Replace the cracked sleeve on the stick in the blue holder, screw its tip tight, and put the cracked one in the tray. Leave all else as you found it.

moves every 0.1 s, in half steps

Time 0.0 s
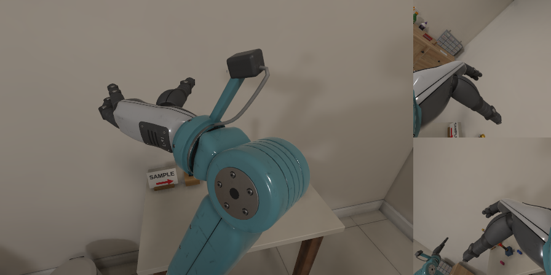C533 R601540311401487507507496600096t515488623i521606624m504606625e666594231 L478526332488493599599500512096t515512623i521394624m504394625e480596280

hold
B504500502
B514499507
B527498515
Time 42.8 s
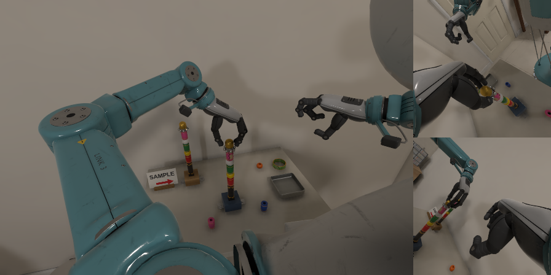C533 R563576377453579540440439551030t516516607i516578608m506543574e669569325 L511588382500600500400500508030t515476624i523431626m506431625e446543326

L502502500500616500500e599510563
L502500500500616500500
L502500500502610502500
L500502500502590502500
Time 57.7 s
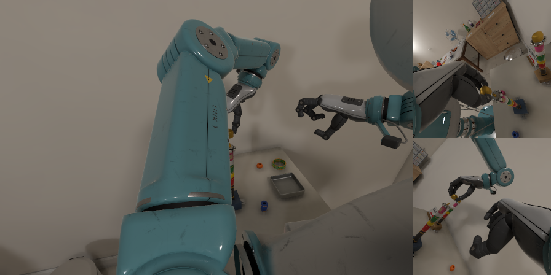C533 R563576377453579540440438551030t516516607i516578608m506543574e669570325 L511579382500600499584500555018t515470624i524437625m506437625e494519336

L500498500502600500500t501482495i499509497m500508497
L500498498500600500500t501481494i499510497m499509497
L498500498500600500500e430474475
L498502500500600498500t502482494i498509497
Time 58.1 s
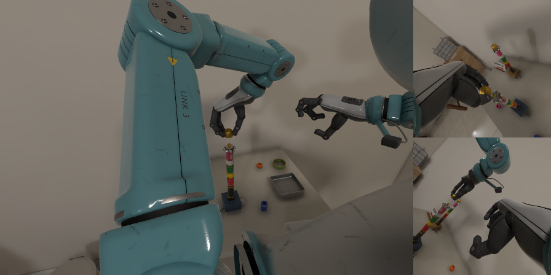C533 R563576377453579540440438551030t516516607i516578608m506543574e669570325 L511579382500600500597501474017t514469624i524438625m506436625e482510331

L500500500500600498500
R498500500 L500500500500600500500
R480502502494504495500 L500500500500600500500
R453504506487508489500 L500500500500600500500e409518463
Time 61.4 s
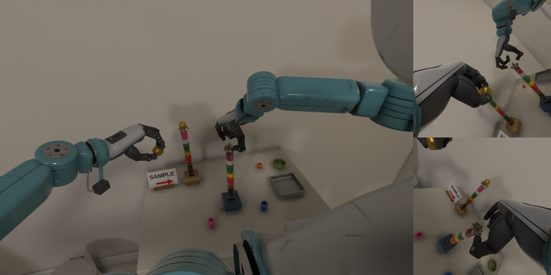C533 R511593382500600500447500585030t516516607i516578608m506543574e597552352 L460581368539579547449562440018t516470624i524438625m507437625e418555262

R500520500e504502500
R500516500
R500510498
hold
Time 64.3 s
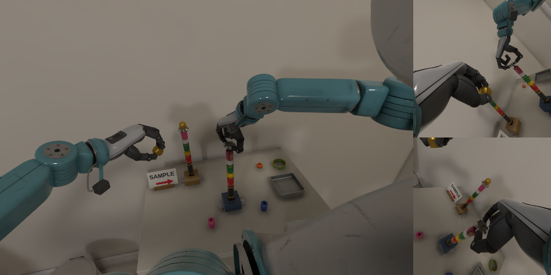C533 R511594382500600500447500585018t517523607i517569608m506544564e597551352 L460581368539579547449562440018t515470625i524438625m507437625e418555262

R499448510e500448498
R496444542500496500500i500494498e490460495
R495466570500490500500i500495498e482494494
R507520571500484500500
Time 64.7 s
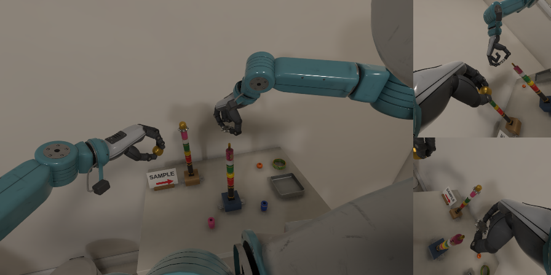C533 R511585392500600500443500582018t517523607i517569608m506544564e595544351 L460581368539579547449562440018t515470625i524438625m507437625e418555262

R521574552500482500500i501494498
R531602531500484502500t499504498i501493497m500501499
R533608517500486502500t499505498i501492497
R531610509500488500500t500502499i501495498 Lt502487496i499506498
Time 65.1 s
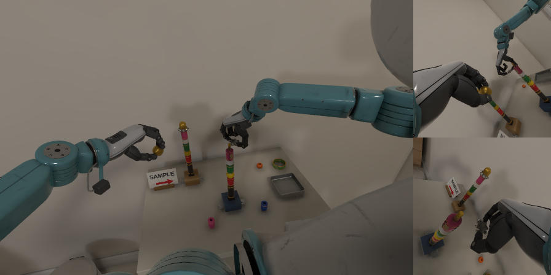C533 R516603398500600500435500576019t517524606i517569608m506545563e600557352 L460581368539579547449562440018t515470625i524438625m507437625e418555262

R532612505500490500500t500502499e530556497
R532610505502490500500
R532610503502488500500
R532610503500488500500
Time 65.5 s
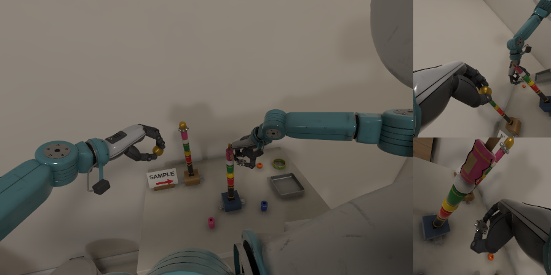C533 R524630399500600500428500569019t517523607i517569608m506545563e605569350 L460581368539579547449562440018t515470624i524438625m507437625e418555262

R532610505500490500500
R526610504500492500500
R518606502500494500500e484548478
R508586501t500504499i501494498e476536480
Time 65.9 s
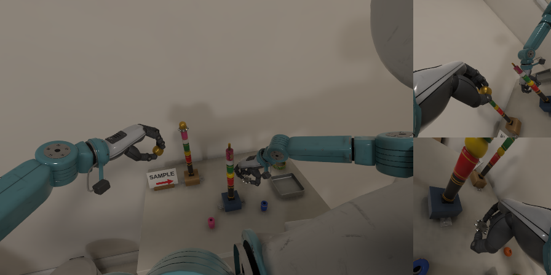C533 R528650400500600500424500565019t517523607i517569608m506545563e604581346 L460581368539579547449562440018t515470624i524438625m507437625e418555262

R502560500t500505498i501493497e477526484
R500538500t500506498i501492497e481518488
R500526500t500503498i501495498e487512491
Rt500502499i501495499e492506495
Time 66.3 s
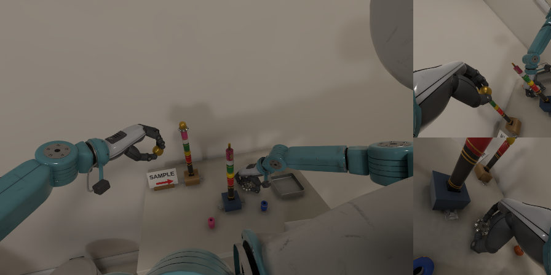C533 R529660400500600500424500565019t517523607i517569607m506545563e600585344 L460581368539579547449562440018t515470624i524438625m507437625e418555262

R500504500
hold
Rt499502499m500499501
Ri500496499
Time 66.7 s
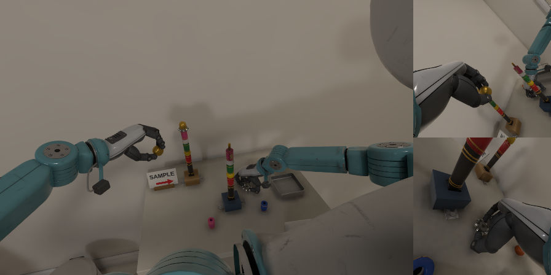C533 R529660400500600500424500565019t517523607i517569608m506545563e600585343 L460581368540579547449562440018t515470624i524438625m507437625e418555262

Rt500501500i500499500m500501500
Rt500499500i500501500m500501499
Rt500498500i500501500
Rt500498500i500502500
Rt500497500i500502500
R500498500t498495500i499507500m500499502
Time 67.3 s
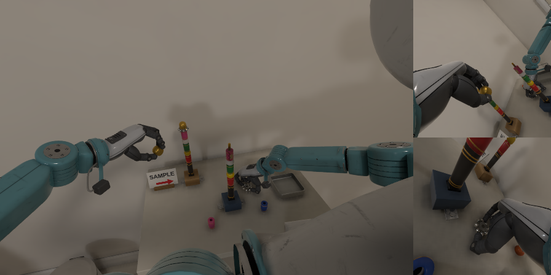C533 R528660400500600500424500565022t517521607i517571608m506546563e600585343 L460581368539579547449562440018t515470624i524438625m507437625e418555262

R500486500t499495500i499509499m500498506
R500470500i499506499m500498507
R500462500i500502499m500499507
R500464500i500499500m500500505
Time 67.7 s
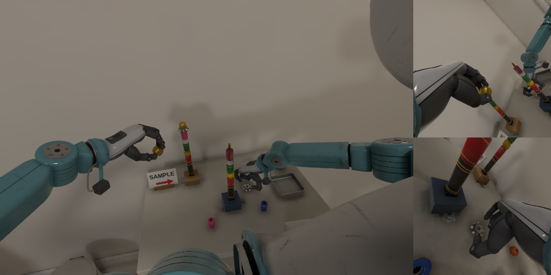C533 R529655400500600500424500565030t516516607i516579607m506543570e602583345 L460581368540579547449562440018t515470624i524438625m507437625e418555262

R500478500m500500504
hold
hold
hold
Rt500500501i500501502
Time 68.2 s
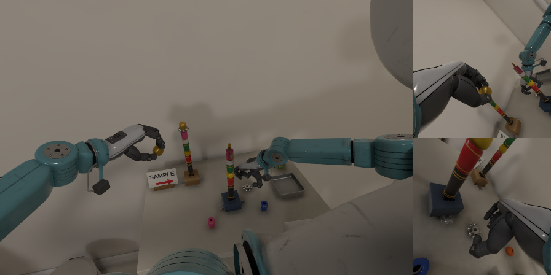C533 R529652400500600500424500565030t516516607i516578608m506543574e604582346 L460581368539579547449562440018t515470624i524438625m507437625e418555262

Rt501496508i499506510
Rt503487515i498517516
Rt499478514i500521513
Rt499477508i501516506
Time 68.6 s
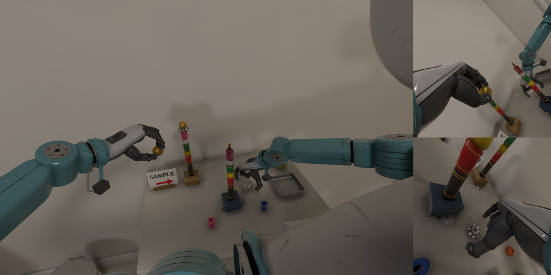C533 R529652400500600500424500565058t517499623i515599624m506543574e604582346 L460581368539579547449562440018t515470624i524438625m507437625e418555262

Rt498486502i501510500
Rt499493499
hold
hold
